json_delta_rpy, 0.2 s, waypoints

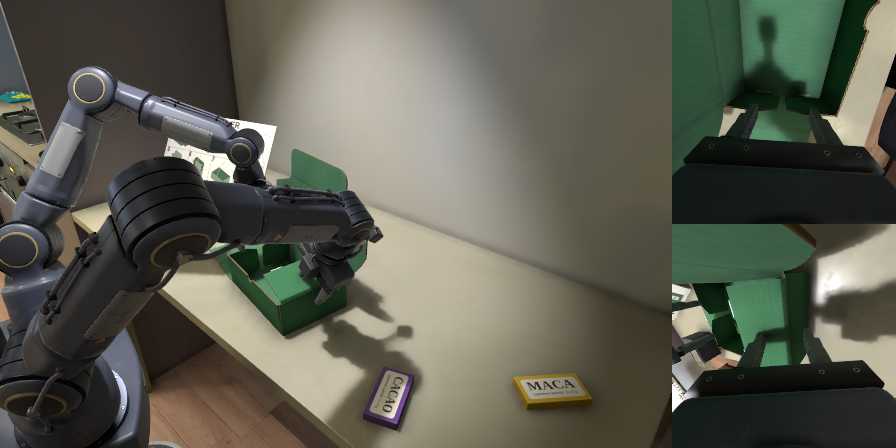R 497 -183 89, 0 51 -86, 1 -86 -51, 54. L 492 50 86, 1 0 -100, -100 -2 -1, 74. Base. Camera 129 -807 599, 50 73 -46, 82 -57 -2

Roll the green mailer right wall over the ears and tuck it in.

{"right": {"position": {"x": 0.7, "y": 9.8, "z": -5.3}, "rotation": {"roll": -5.8, "pitch": -3.8, "yaw": 0.7}, "grip": 0.42}, "left": {"position": {"x": -2.2, "y": 0.4, "z": -12.3}, "rotation": {"roll": 0.2, "pitch": 0.3, "yaw": 0.0}, "grip": 0.68}, "base": {"forward": 0.0, "left": 0.1, "turn_left": 0.0}}
